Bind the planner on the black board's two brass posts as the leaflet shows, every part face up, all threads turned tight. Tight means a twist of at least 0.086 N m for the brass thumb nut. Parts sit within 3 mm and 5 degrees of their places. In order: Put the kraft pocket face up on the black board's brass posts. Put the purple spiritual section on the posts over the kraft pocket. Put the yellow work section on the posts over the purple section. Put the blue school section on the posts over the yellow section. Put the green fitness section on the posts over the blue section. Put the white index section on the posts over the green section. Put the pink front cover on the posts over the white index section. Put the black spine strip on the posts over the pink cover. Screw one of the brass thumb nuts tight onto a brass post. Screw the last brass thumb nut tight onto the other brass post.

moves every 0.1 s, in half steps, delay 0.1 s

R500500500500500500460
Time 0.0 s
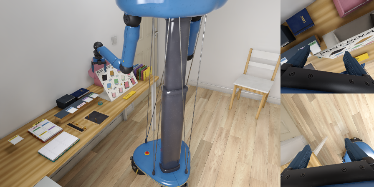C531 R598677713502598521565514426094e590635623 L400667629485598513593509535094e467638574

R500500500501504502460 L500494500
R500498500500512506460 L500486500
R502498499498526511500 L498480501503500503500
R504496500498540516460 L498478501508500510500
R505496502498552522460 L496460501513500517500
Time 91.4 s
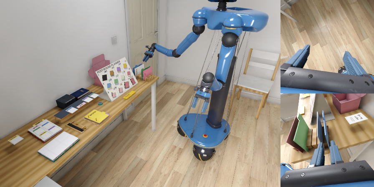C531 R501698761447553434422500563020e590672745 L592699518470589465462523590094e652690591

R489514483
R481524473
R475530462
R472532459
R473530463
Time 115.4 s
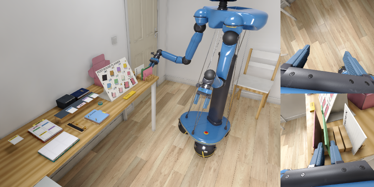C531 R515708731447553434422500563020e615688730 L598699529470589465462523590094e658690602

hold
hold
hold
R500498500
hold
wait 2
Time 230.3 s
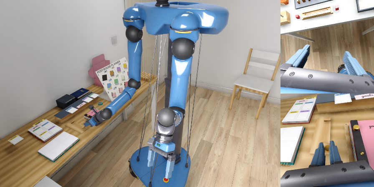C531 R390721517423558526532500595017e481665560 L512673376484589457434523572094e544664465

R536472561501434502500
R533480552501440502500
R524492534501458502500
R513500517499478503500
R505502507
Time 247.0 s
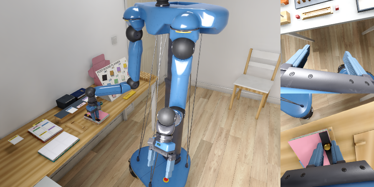C531 R404723532500600500448500415025e478665564 L512673376484589457434523572094e544664465

R500500500500398500500
R500500500502398499500
R500500500502398499500
R500500500500398500500
R500500500500398500500
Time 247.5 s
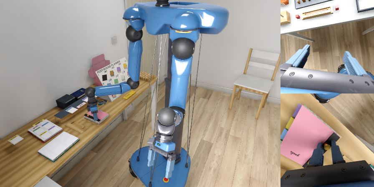C531 R404723532500600500542500409025e478665564 L512673376484589457434523572094e544664465

R500498500500398500500
R500498500500398500500
R500500500500398500500
R503500501500396500500
R501500502500398500500
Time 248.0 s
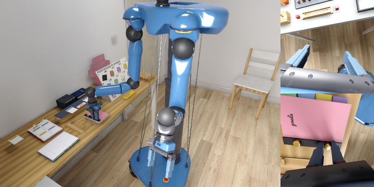C531 R404723532500600500599500485025e478665564 L512673376484589457434523572094e544664465

R500500500500398500500
R500500500500398500500
R500498500500398500500
R500498500500398500500
R500500500500398500500
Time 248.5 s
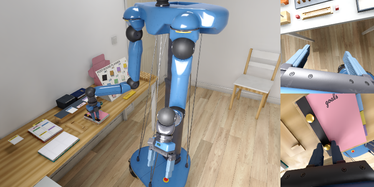C531 R405723532500600500568500574025e478665564 L512673376484589457434523572094e544664465

R500500500500398500500
R500500500500398500500
R500500500500404500500
R500500500500440500500
hold
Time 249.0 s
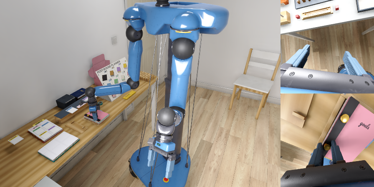C531 R405723532500600500483500598025e478665564 L512673376484589457434523572094e544664465

hold
R500498500500500500475
hold
hold
hold
hold
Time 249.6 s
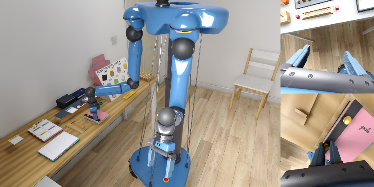C531 R404723532500600500479500598017e478665564 L512673376484589457434523572094e544664465

hold
R500500500500508500500
R500500500500544500500
R500500500500574500500
R500500500500556500500
hold
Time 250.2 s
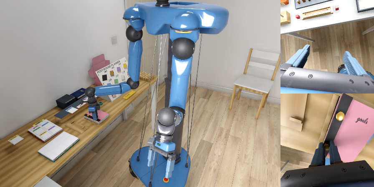C531 R404723532500600500509500600017e478665564 L512673376484589457434523572094e544664465

hold
hold
R500500500500544500500
R500500500500588500500
R500500500501600502500
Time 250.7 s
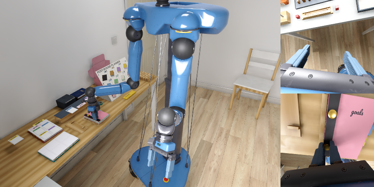C531 R404723532500600500532500595017e478665564 L512673376484589457434523572094e544664465

R500500500501602502500
R500500500500602500500
R500500500500602500500
R500500500500602500500
R500500500500602500500
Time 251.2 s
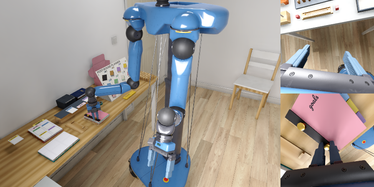C531 R405723532500600500596500527017e478665564 L512673376484589457434523572094e544664465

R500500500500602500500
R500500500500602500500
R500500500500604500500
R500500500500604500500
R500500500500602500500
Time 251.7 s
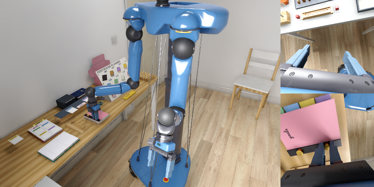C531 R405723532500600500576500435017e478665564 L512673376484589457434523572094e544664465

R500500500500602500500
R500500500500602500500
R500500500500602500500
R500500500500602500500
R500500500500602500500
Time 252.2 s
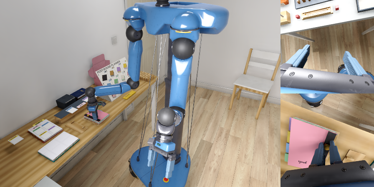C531 R405723532500600500488500401017e478665564 L512673376484589457434523572094e544664465

R500500500500604500500
R500500500500604500500
R500500500500602500500
R500500500500602500500
R500500500500602500500
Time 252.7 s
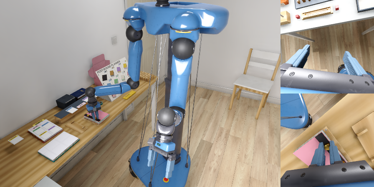C531 R405723532500600500411500455017e478665564 L512673376484589457434523572094e544664465

R500500500500602500500
R500500500500602500500
R501500502500602500500
R501500502500602500500
R500500500500596500510
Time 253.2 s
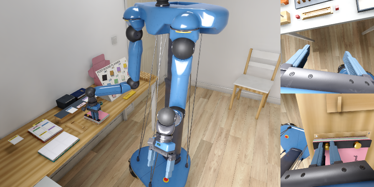C531 R405723532500600500413500549017e478665564 L512673376484589457434523572094e544664465

R500500500500560500508
hold
hold
hold
hold
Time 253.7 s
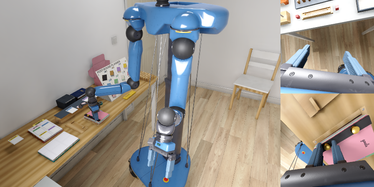C531 R405724532500600500444500583025e478665564 L512673376484589457434523572094e544664465

R500500500500494500500
R500500500500456500500
R500498500500414500500
R500498500500396500500
R500500500500392500500
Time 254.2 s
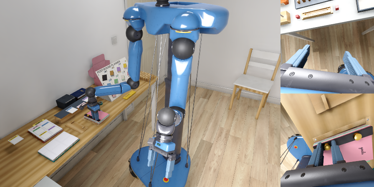C531 R405724532500600500420500559025e478665564 L512673376484589457434523572094e544664465

R501500502500392500500
R501500502500392500500
R500500500500392500500
R500500500500392500500
R500498500500392500500
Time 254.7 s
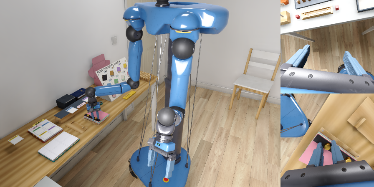C531 R405724532500600500408500461025e478665564 L512673376484589457434523572094e544664465

R500498500500394500500
R500500500500394500500
R500500500500392500500
R500500500500392500500
R500500500500392500500
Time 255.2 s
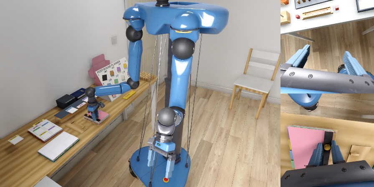C531 R405724532500600500486500401025e478665564 L512673376484589457434523572094e544664465

R500500500500392500500
R500498500500394500500
R500498500500394500500
R500500500501392502500
R500500500500392500500
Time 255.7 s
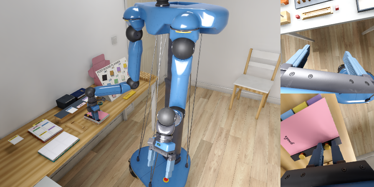C531 R404723532500600500578500437025e478665564 L512673376484589457434523572094e544664465

R500500500500400500500
R500500500500438500500
hold
hold
R500498500500500500475
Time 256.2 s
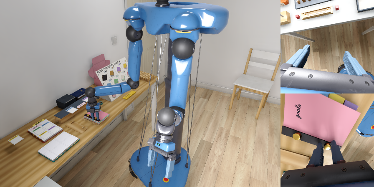C531 R404724532500600500600500501025e478665564 L512673376484589457434523572094e544664465

hold
hold
hold
hold
hold
R500500500500508500500
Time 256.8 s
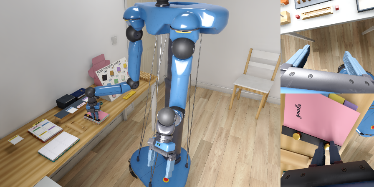C531 R405723532500600500600500501017e478665564 L512673376484589457434523572094e544664465

R500500500500544500500
R500500500500582500500
R501500502500600500500
R501500502500604500500
R500500500500604500500
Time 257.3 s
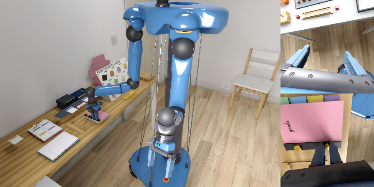C531 R404723532500600500587500450017e478665564 L512673376484589457434523572094e544664465

R500500500500604500500
R500500500500604500500
R500500500500602500500
R500500500500602500500
R502500499500604500500
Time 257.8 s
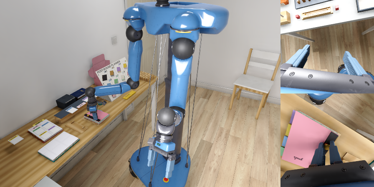C531 R404723532500600500506500400017e478665564 L512673376484589457434523572094e544664465

R502500499500604500500
R500500500500604500500
R500500500500604500500
R500500500500604500500
R500500500500604500500
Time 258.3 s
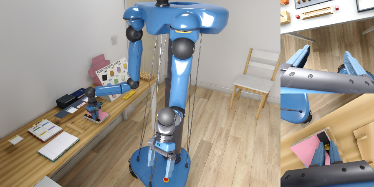C531 R405724532500600500420500440017e478665564 L512673376484589457434523572094e544664465

R500500500500604500500
R500500500500604500500
R500500500500606500500
R500500500500606500500
R500500500500598500500
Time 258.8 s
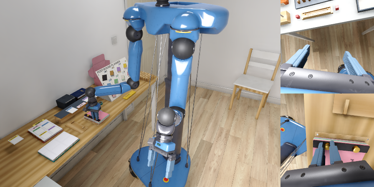C531 R405724532500600500406500534017e478665564 L512673376484589457434523572094e544664465

R500500500500560500500
hold
R500500500500504500500
hold
R500500500500504500500
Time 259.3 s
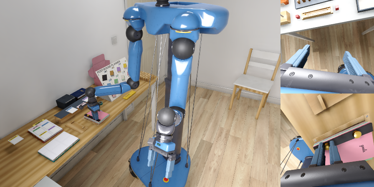C531 R405724532500600500431500573017e478665564 L512673376484589457434523572094e544664465

R500500500500514500500
R500500500500524500500
R500500500500522500500
R500500500500514500500
hold
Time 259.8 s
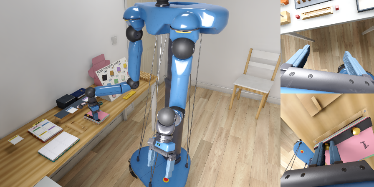C531 R405724532500600500441500581017e478665564 L512673376484589457434523572094e544664465

hold
R500500500500502500510
R500500500500502500509
hold
hold
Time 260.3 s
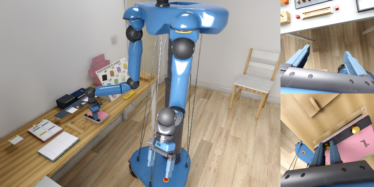C531 R404724532500600500444500583017e478665564 L512673376484589457434523572094e544664465

hold
hold
hold
hold
R501490502
R501478502499498503519
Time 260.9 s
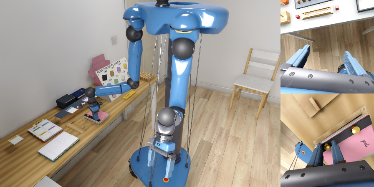C531 R405723532500600500444500583026e478665564 L512673376484589457434523572094e544664465

R500464500498496507500
R500452500498492516500
R501446502494484528500
R503442501490478536500
R503442501490476540500
